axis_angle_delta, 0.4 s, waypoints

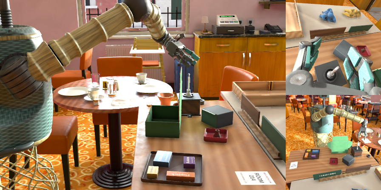R 920 -8 1075, 47 -69 -55, -83 -56 -2, 65. Base. Camera 17 -1481 1408, 37 88 -29, 92 -39 -2

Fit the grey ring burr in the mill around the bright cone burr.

position: 8.0 5.3 -1.4; rotation: -0.02 0.00 1.00 15.9; gripper: 6.6
base: 0.0 0.0 0.0
